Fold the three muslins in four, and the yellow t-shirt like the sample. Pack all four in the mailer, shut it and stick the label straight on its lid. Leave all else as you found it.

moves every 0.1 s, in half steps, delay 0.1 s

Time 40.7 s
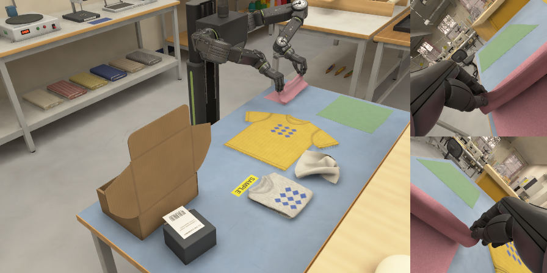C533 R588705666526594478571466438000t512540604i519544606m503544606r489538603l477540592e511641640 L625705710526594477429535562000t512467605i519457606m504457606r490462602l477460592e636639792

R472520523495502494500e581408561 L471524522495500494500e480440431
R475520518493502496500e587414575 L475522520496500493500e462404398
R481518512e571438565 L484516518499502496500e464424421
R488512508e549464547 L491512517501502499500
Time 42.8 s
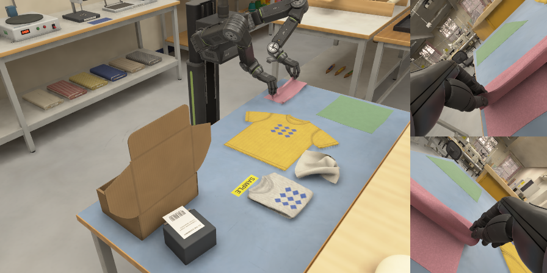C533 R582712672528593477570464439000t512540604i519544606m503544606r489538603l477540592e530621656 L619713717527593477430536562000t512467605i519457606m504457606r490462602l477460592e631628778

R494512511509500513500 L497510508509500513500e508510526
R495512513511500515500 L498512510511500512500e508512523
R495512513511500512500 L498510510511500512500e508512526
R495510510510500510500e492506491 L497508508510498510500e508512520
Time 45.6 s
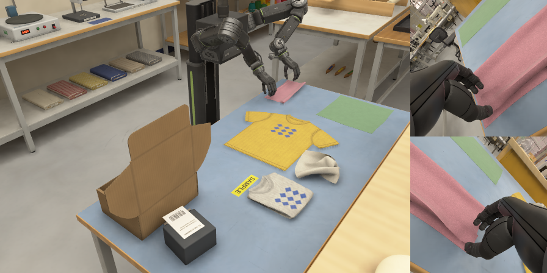C533 R578716679505600496575493435031t513517604i518561606m503561605r490561602l477563592e524623651 L615716722505600495425507565031t513482605i518439605m503439605r490438602l477437592e634633790

R500500500 L499500499
R501502501501500501500 L499502499501500501500
R504504502503500503500e500508497 L499502496503500503500
R506504503504500504500e499514493 L499504493504500504500
R507506502505500506500e496518490 L499504493505500506500
R508506503505500506500e498520489 L499506493505500506500e502510496
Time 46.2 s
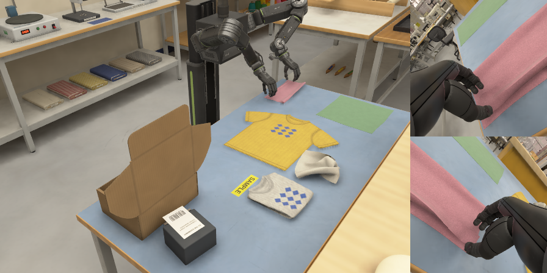C533 R578716679503600497575495435031t513517604i518561606m503561605r490561602l477563592e524624651 L615717721503600496425505565031t513482605i518439605m503439605r490438602l477437592e634633790

R508506503505500506500e499520490 L499506493505500506500e503516500
R508506503505500506500e499522490 L499506493505500506500e504518499
R508506503505500506500e499522490 L499506493505500506500e502512496
R507506502504500504500e497518491 L499504493505500506500
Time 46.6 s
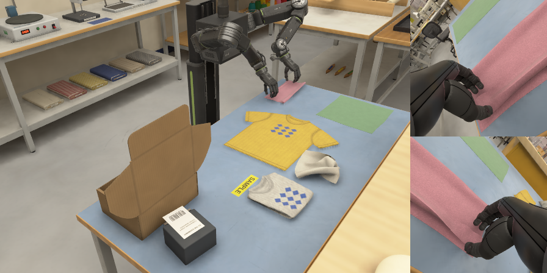C533 R580718680499600500576501434031t513517604i518561606m503561605r490561602l477563592e524628649 L615718720500600500424500566031t513482605i518439605m503439605r490438602l477437592e634635789

R504506502503500503500e500514494 L497504494
R503504503503500503500 L499502496503500503500e503512500
R501502501
hold
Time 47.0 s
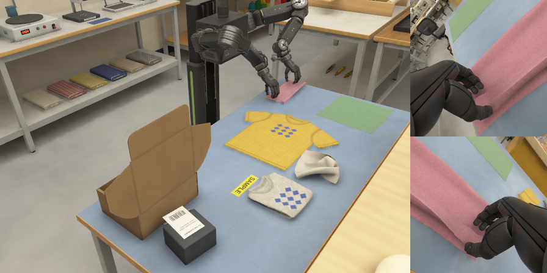C533 R581719680496600503575504434031t513517604i518561606m503561605r490561602l477563592e524630648 L615719719497600503425496565031t513482605i518439605m503439605r490438602l477437592e635636788

hold
L499500501
hold
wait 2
B495500500
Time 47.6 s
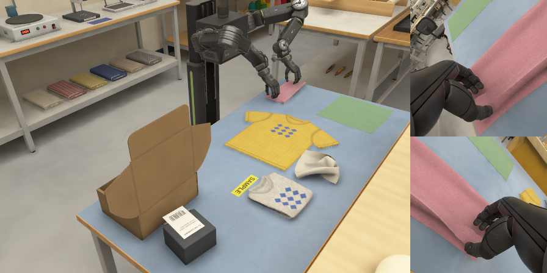C533 R581719680496600503575505434031t513517604i518561606m503561605r490561602l477563592e524630648 L615719719496600503425495565031t513482605i518439605m503439605r490438602l477437592e635637789

B483500500
B469500499
B461500499
B464500500
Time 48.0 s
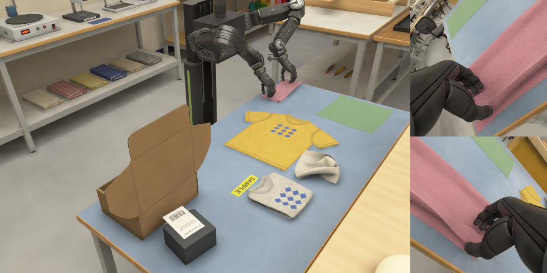C533 R575719686496600503575505434031t513517604i518562606m503561605r490561602l477563592e518630653 L608719724496600503425495566031t513482605i518439605m503439605r490438602l477437592e630637793

B476500500
hold
hold
hold
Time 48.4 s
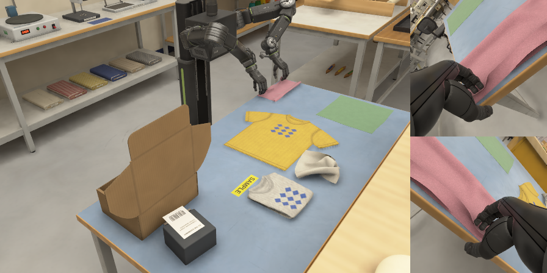C533 R567719692496600503575505434031t513517604i518561606m503561605r490561602l477563592e510630660 L601719731497600503425495566031t513482605i518439605m503439605r490438602l477437592e621637800

hold
hold
hold
hold
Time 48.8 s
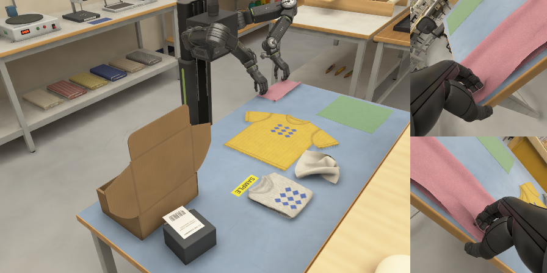C533 R568719691496600503575505434031t513517604i518561606m503561605r490561602l477563592e510630659 L601719730497600503425495566031t513482605i518439605m503439605r490438602l477437592e622637800

hold
hold
hold
Rt500502501i500497500m500499501r500498500l500497500 Lt500497500i500502500m500502500r500502500l500503500
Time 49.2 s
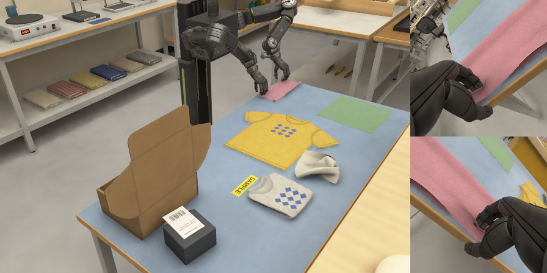C533 R568719691496600503575505434031t513517604i518561606m503561605r490561602l477563592e510630660 L602719730496600503425495566031t513482605i518439605m503439605r490438602l477437592e622637800

R500496500t500504501i500494500m500496501r500496500l500495500 L500496500t500494500i500505500m500505500r500505500l500505500
Rt500505500i500494500m500495500r500496500l500495500 Lm500505500l500505500
R500496500t500506500i500494500m500494500r500496500l500495500 L500494500t500495500i500505500m500505500r500504500l500505500
R499496501t500506500i500494500m500494500r500496500l500495500 Lt500495500i500505500m500505500r500504500l500505500
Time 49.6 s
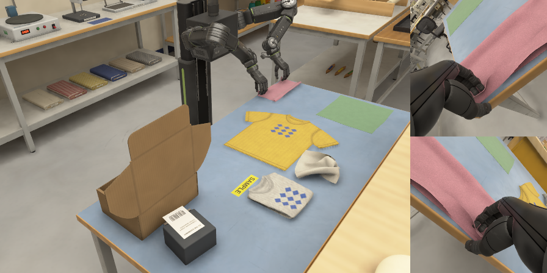C533 R568719691496600503575505434024t513521605i518556606m504557606r490558602l477559592e510630660 L602719730496600503425495566022t513478605i518443605m503443605r490442602l477441592e622637800

R497494500i500494500m500495500r500496500l500495500 L500494500t500496500i500505500m500505500r500504500l500505500
R499494499t500505500i500493500m500494500r500496500l500495500 Lt500495500i500505500m500505500r500504500l500505500
Rt499506500i500493500m500494500r500496500l500495500 L499496499t500495500i500505500m500505500r500504500l500505500
R500496500t499506500i500493500m500494500r500496500l501495500 L499496499t500495500i500505500m500505500r500504500l500505500
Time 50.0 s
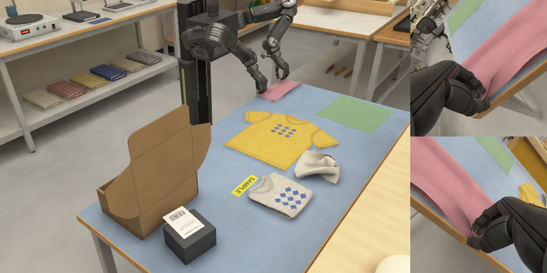C533 R568718691496600503575505434008t513528605i518548606m504549606r490552602l476552592e510630660 L602718730496600503425495566010t513472605i518449605m503450605r490448602l477448592e622637800

R500496500t500506499i500493498m500494499r500496500l501495500 L500494500t500495500i500505500m500506500r500504500l500505500
R500494500t500506500i500493498m500494500r500496500l500495500 L500494500t499495500i500505500m500506500r500504500l500505500
Rt500506500m500494500r500496500l500495500 Lt499494500i500505500m500506500r500505500l501505500
Rt501502499m500495500r500496500l500495500 Lt500494499i500506499m500506499r500505500l501505500
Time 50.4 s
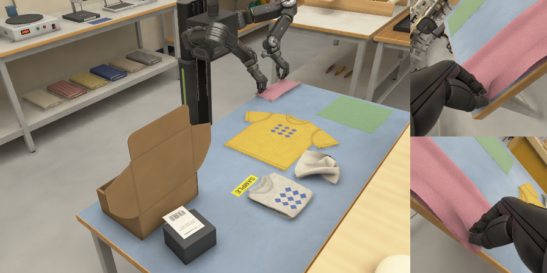C533 R569717691496600503575505434000t512531606i518541605m503542606r490547602l477546592e510629660 L602717730496600503425495566000t513467605i518454606m503456606r490453602l476454592e621636800

Rt502511497i499494498m500497499r500491500l500495500 Lt500492499i500507498m500506499r500505500l500505500
Rt502517494i498491496m500496497 Lt500490497i499506498m500504498r500507500
Rt503522492i498490495m501495496 Lt501483495i499508497m501504498r500505500
Rm501495497 Lt501477492i498513495m501506497
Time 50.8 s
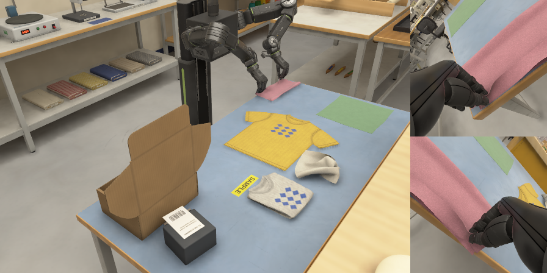C533 R569717691496600503575505434000t511532606i517541605m503541606r490539602l476540592e510629660 L602717729496600503425495566000t513466606i518455606m503460606r489460602l476460592e621636800

hold
hold
Li501513495
hold
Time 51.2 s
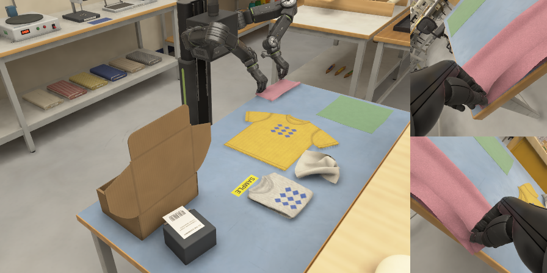C533 R569717691496600503575505434000t511534605i514542605m504541606r490538602l476540592e510629660 L602717730496600503425495566000t512466606i515455606m503461606r490462602l476460592e621636800

hold
hold
hold
hold
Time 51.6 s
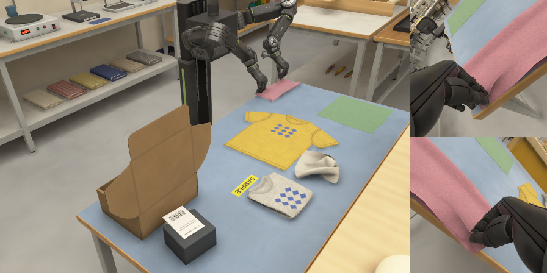C533 R569717691496600503575505434000t511534605i514542605m504541606r490538602l476540592e510629660 L602717730496600503425495566000t513466606i518456606m503462605r490462602l476460592e621636800

hold
hold
hold
hold
hold
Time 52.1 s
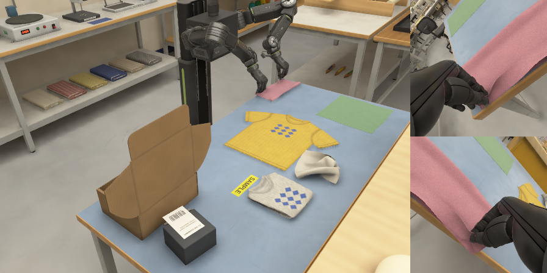C533 R569717691496600503575505434000t511534605i514542605m504541606r490538602l476540592e510629660 L602717730496600503425495566000t513466606i518456606m503462605r490462602l476460592e621636800

hold
hold
hold
hold
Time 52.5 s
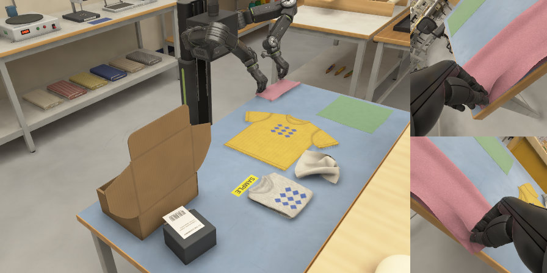C533 R569717691496600503575505434000t511534605i514542605m504541606r490538602l476540592e510629660 L602717730496600503425495566000t513466606i518456606m503462605r490462602l476460592e621636800

hold
R500490500499500499500 L500490500499500499500
R500482497497500497500 L504482499497500497500
R504472493496498496500 L507472496496500496500
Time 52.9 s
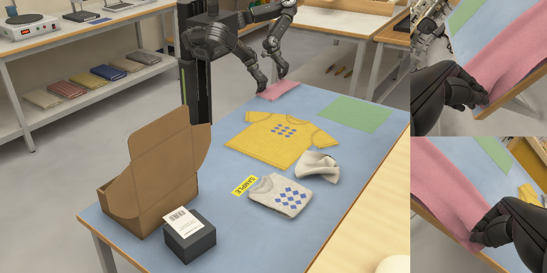C533 R569717691496600503575504434000t511534605i514542605m504541606r490538602l476540592e509629660 L602717729497600503425496566000t513466606i518456606m503462605r490462602l476460592e621636801

R509466489497498494500 L512466492496500496500
R513462485497500494500 L515460486
R516458482e486474505 L519458482497500497500
R519458479497500497500e486476505 L522458479
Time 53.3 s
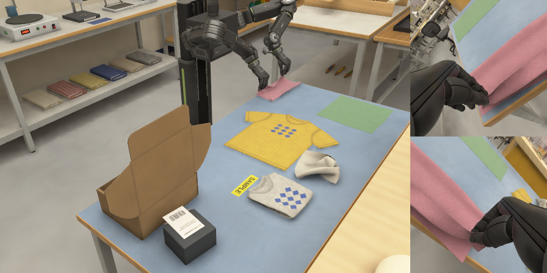C533 R571711688500600501576501435000t511533605i514542605m504541606r490538602l476540592e507626659 L605711728499600501425499566000t513466606i518456606m503462605r490462602l476460592e621633803

R522458477e483488499 L523460478
R525462474e483504491 L523460475
R526464473e488504493 L526462473
R528466471500500500500 L528466471
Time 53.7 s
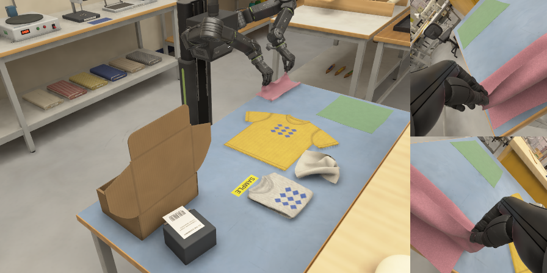C533 R575703684500600500576500435000t511533605i514542605m504541606r490538602l476540592e504623659 L609703723499600500425500566000t513466606i518456606m503462605r490462602l476460592e620630803

R528468471 L528468471
R529470470 L529472470e493484484
R531474468 L531476468
R532480467 L531478466
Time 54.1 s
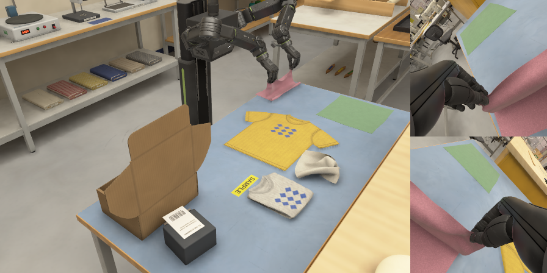C533 R581698678500600500576500435000t511533605i514542605m504541606r490538602l476540592e502623659 L615698718499600500425499566000t513466606i518456606m503462605r490462602l476460592e619627802

R534482466 L531480466
R534484466 L534482466
R534484466 L534484466
R532486464 L534486466
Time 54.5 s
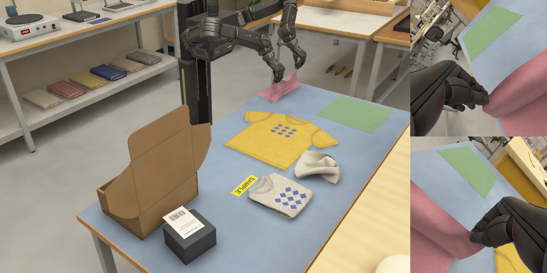C533 R587695672500600500576500435000t511533605i514542605m504541606r490538602l476540592e503623660 L621695711499600500425499566000t513466606i518456606m503462605r490462602l476460592e618626798

R532488464e517504506 L532488464
R535490464 L532490464e495502469
R535492464 L535492464e494500467
R535494464 L535494464e495506466
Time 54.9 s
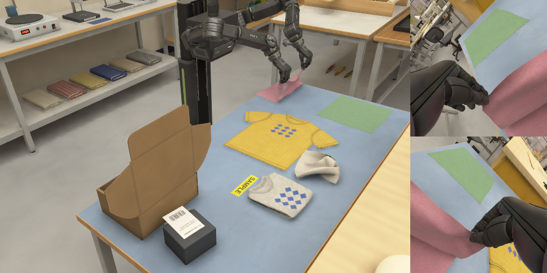C533 R594693665500600500576500435000t511533605i514542605m504541606r490538602l476540592e506624660 L628693704499600500425499566000t513466606i518456606m503462605r490462602l476460592e618626793

R535498464 L535498464e498512466
R535500464 L535502464
R535504464 L535504464
R534508466 L534508466
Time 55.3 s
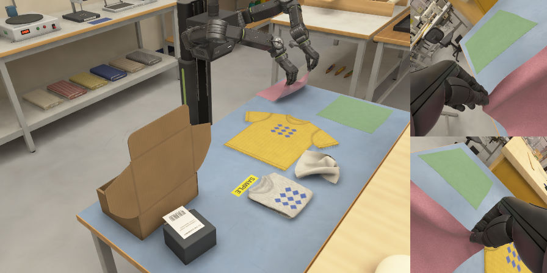C533 R600693659500600500576500435000t511533605i514542605m504541606r490538602l476540592e510626661 L634693698499600501425499566000t513466606i518456606m503462605r490462602l476460592e617627787

R532510464 L534510466
R532512467 L534514466
R532514467 L532514467
R529516470 L529516470
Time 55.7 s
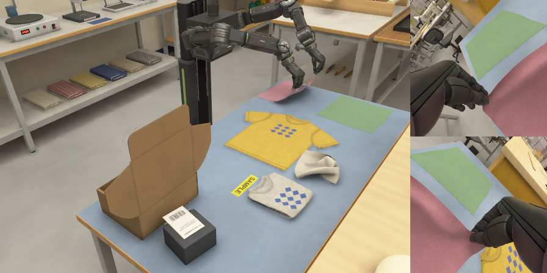C533 R607695652500600500576500435000t511533605i514542605m504541606r490538602l476540592e515630662 L641695691499600501425499566000t513466606i518456606m503462605r490462602l476460592e617632781

R528516474 L526516473
R522514479 L522514479
R516510485 L516512485
R509506492
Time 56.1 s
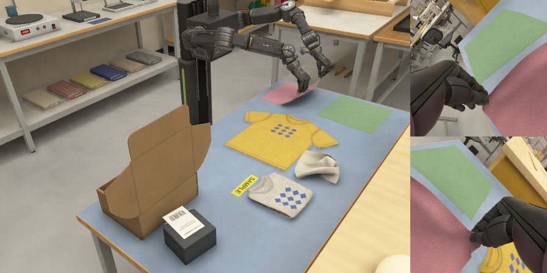C533 R612698647500600500576500435000t511533605i514542605m504541606r490538602l476540592e519635663 L646698686499600500425499566000t513466606i518456606m503462605r490462602l476460592e616636775

hold
hold
hold
hold
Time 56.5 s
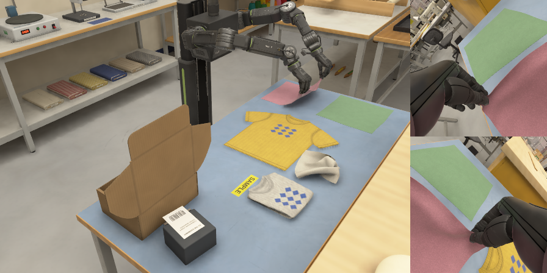C533 R613699646500600500576500435000t511533605i514542605m504541606r490538602l476540592e521637664 L647699685500600500425500566000t513466606i518456606m503462605r490462602l476460592e616637774

hold
hold
hold
hold
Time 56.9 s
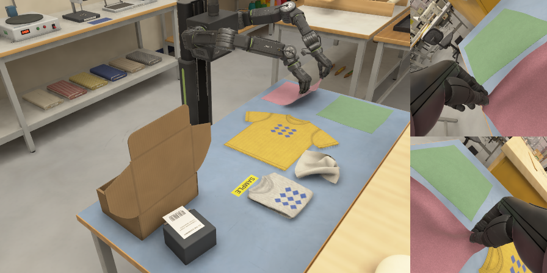C533 R613699646500600500576500435000t511533605i514542605m504541606r490538602l476540592e521637664 L647699685500600500425500566000t513466606i518456606m503462605r490462602l476460592e615637774

hold
hold
hold
hold
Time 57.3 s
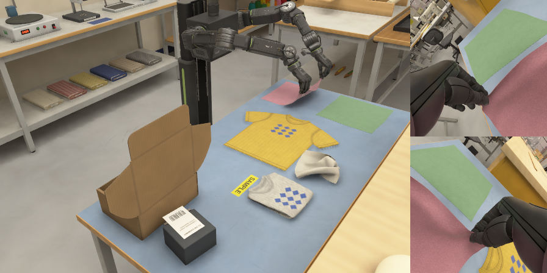C533 R613699646500600500576500435000t511533605i514542605m504541606r490538602l476540592e521637664 L647699685500600500425500566000t513466606i518456606m503462605r490462602l476460592e615637774

hold
hold
hold
hold
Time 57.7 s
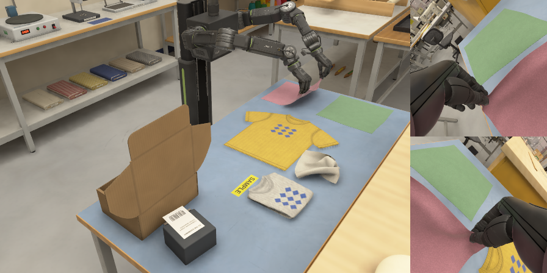C533 R613699646500600500576500435000t511533605i514542605m504541606r490538602l476540592e521637664 L647699685500600500425500566000t513466606i518456606m503462605r490462602l476460592e615637774

hold
hold
hold
hold
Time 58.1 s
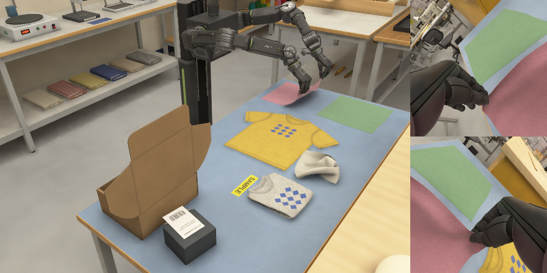C533 R613699646500600500576500435000t511533605i514542605m504541606r490538602l476540592e521637664 L647699685500600500425500566000t513466606i518456606m503462605r490462602l476460592e615637774

hold
R493494504 L494494505e497494497
R488490508499500499500e496488501 L488490508499500499500
R483486514497500497500 L483486514497500497500
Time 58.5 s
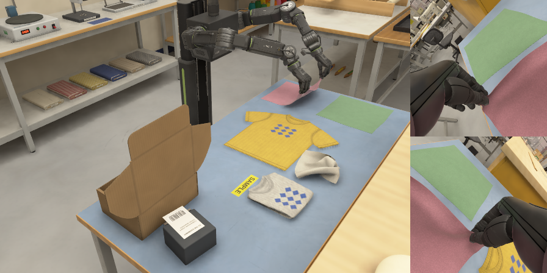C533 R613699646500600500576500435000t511533605i514542605m504541606r490538602l476540592e520636663 L647699685500600500425500566000t513466606i518456606m503462605r490462602l476460592e615637774

R478482518 L478482518497500497500
R474482525497502497500 L474482525496500496500
R471482527496502496500 L471482527496500496500
R467486529496500496500 L467486529496500496500
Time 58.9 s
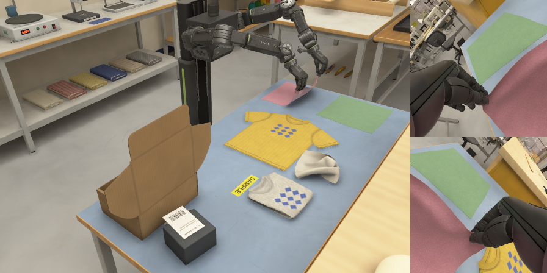C533 R609696650502600498575497434000t511533605i514542605m504541606r490538602l476540592e517632663 L643696689502600498425503566000t513466606i518456606m503462605r490462602l476460592e616633778

R465490530496500496500 L467490529497500494500
R464494529496500496500 L467494529497500494500e502482523
R465496530496500496500 L467496529496500496500e501482521
R467496529496500496500 L465496530496500496500
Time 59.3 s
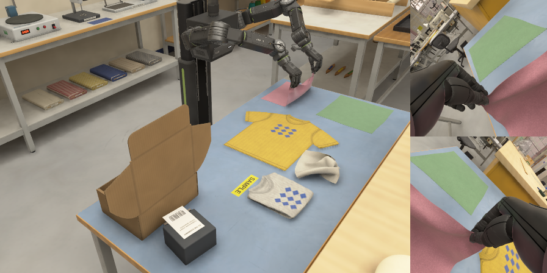C533 R603694655506600495575492434000t511533605i514542605m504541606r490538602l476540592e512628661 L637694694506600495425508565000t513466606i518456606m503462605r490462602l476460592e617630784

R465498530496500496500e482486498 L465498530496500496500
R465500530496500496500 L465498530496500496500
R465500530496500496500 L465500530496500496500
R466502531496500496500 L465502530496500496500
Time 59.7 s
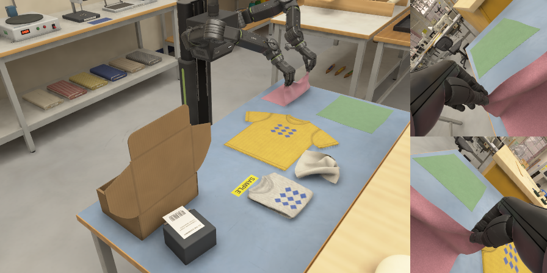C533 R597694660509599492575488435000t511533605i514542605m504541606r490538602l476540592e507625660 L631694699509599492425512565000t513466606i518456606m503462605r490462602l476460592e617627789

R467506529496500496500 L467506529496500496500
R467512529496500496500 L468512527496500496500
R468514527496500496500 L468516527497500494500
R469518526496500496500e493504496 L468518527497500494500e504504510
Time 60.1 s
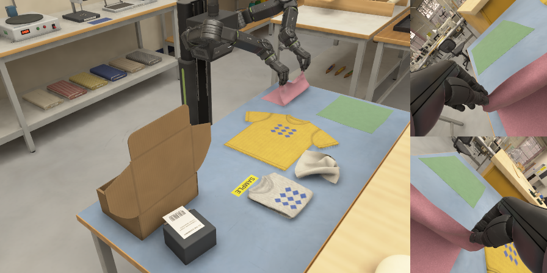C533 R591695665512599489574484435000t511533605i514542605m504541606r490538602l476540592e504625659 L625695704512599489425516564000t513466606i518456606m503462605r490462602l476460592e618628793

R469518526496500496500e496504496 L468518527496500496500e504506507
R469520526496500496500e499508496 L469520526496500496500e504508507
R471522527e500514494 L472522526
R472524526497500497500e500514494 L472524523497500497500
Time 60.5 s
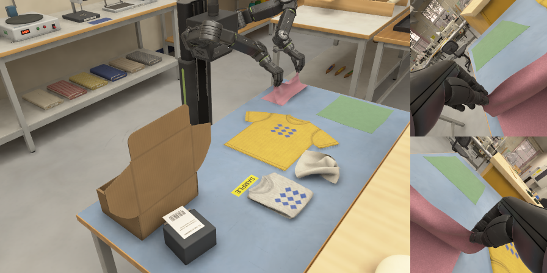C533 R586699669515598486574480435000t511533605i514542605m504541606r490538602l476540592e503626658 L620699708515598487426520564000t513466606i518456606m503462605r490462602l476460592e619629795

R472526523497500497500e503516494 L474526522497500497500
R474528522496500496500e506520495 L474528522496502496500
R475530520496500496500e506520495 L474530522
R478532521e509522495 L475532520496500496500
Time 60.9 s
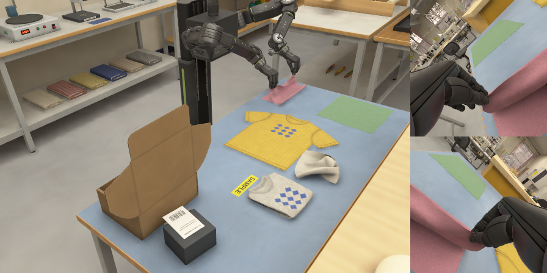C533 R582703673517597485573477436000t511533605i514542605m504541606r490538602l476540592e503629657 L616703712517597485426523564000t513466606i518456606m503462605r490462602l476460592e620631795

R478532521497500497500e510524496 L478532521
R480530516497500497500e510524496 L481530518497500497500
R481530515497500497500e510524496 L484530515497500497500
R487524512497500497500e511520498 L487524509497500497500
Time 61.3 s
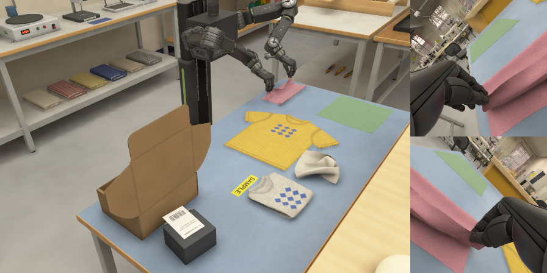C533 R578709676519597483573475436000t511533605i514542605m504541606r490538602l476540592e504633656 L612709715519597483427525564000t513466606i518456606m503462605r490462602l476460592e621636795

R490520510e510516499 L490520507
R494512505 L494512505499500499500
hold
hold
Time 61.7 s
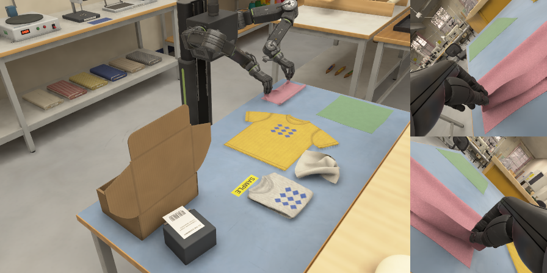C533 R577713678520596482573473437000t511533605i514542605m504541606r490538602l476540592e506636656 L611713716520596482427527563000t513466606i518456606m503462605r490462602l476460592e621639794

R499498501500500497500
hold
hold
hold
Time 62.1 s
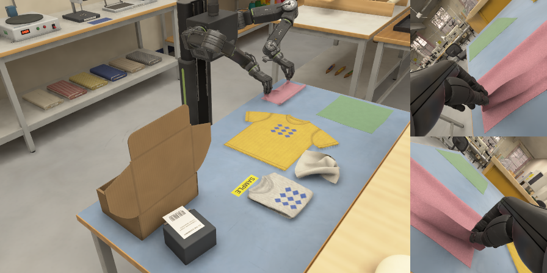C533 R577713678521596482572472437000t511533605i514542605m504541606r490538602l476540592e506636655 L611713717520596482427527563000t513466606i518456606m503462605r490462602l476460592e621639794

hold
hold
hold
hold
hold
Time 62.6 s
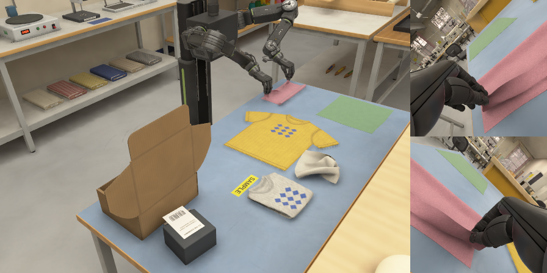C533 R577713678521596482572472437000t511533605i514542605m504541606r490538602l476540592e505636655 L611713717520596482427527563000t513466606i518456606m503462605r490462602l476460592e621639794

hold
hold
hold
hold
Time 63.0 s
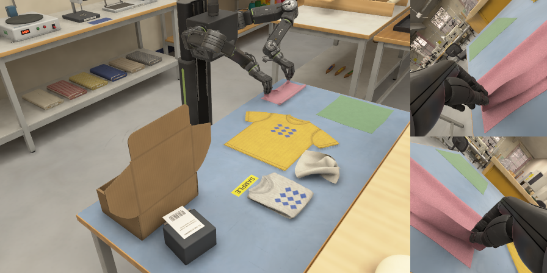C533 R577713678521596482572472437000t511533605i514542605m504541606r490538602l476540592e505636655 L611713717520596482427527563000t513466606i518456606m503462605r490462602l476460592e621639794

hold
hold
hold
hold
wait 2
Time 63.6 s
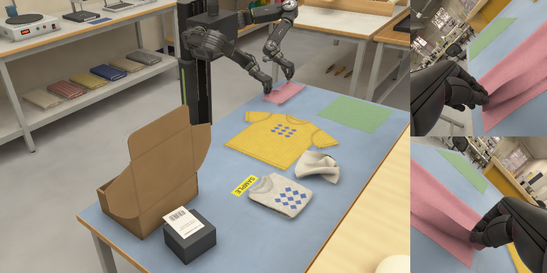C533 R577713678521596482572472437000t511533605i514542605m504541606r490538602l476540592e505636655 L611713717520596482427527563000t513466606i518456606m503462605r490462602l476460592e621639794

hold
hold
hold
hold
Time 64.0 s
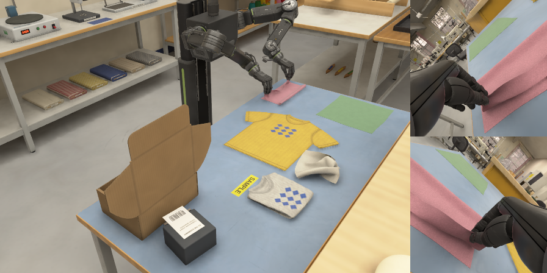C533 R577713678521596482572472437000t511533605i514542605m504541606r490538602l476540592e505636655 L611713717520596482427527563000t513466606i518456606m503462605r490462602l476460592e621639794

R497500503 L497500503
R496502504 L496502504
R493504504 L493504507
R491506505499500501500 L493504510
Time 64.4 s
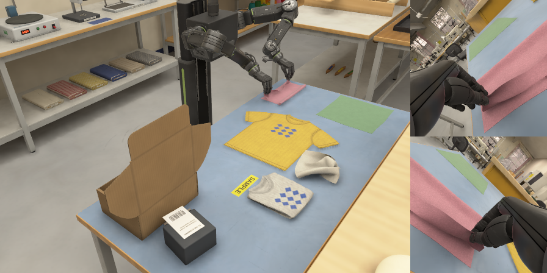C533 R576713678521596482572472437000t511533605i514542605m504541606r490538602l476540592e506636655 L611713717520596482427527563000t513466606i518456606m503462605r490462602l476460592e621639794

R488506508 L490506512500500497500
R487508509 L490506512
R485508511 L488508514
R487508509500498500500 L488508514
